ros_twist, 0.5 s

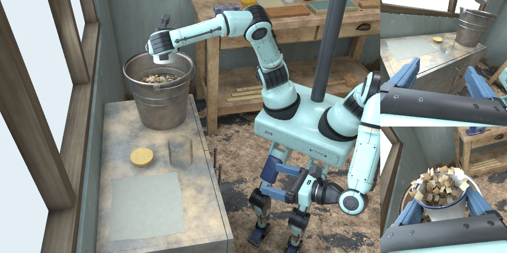R 219 -502 1152, -64 -56 -53, -65 76 0, 81. L 401 52 960, 3 -98 -21, -100 -3 0, 94. Camera 1086 274 1748, -61 -47 -64, -59 81 -3

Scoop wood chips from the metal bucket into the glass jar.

right_twist: {linear: {x: 0.103, y: 0.165, z: 0.004}, angular: {x: 0.09, y: -0.04, z: 0.63}}
right_gripper: {position: 0.071}
left_twist: {linear: {x: 0.000, y: 0.000, z: 0.000}, angular: {x: 0.00, y: 0.00, z: 0.00}}
left_gripper: {position: 0.094}
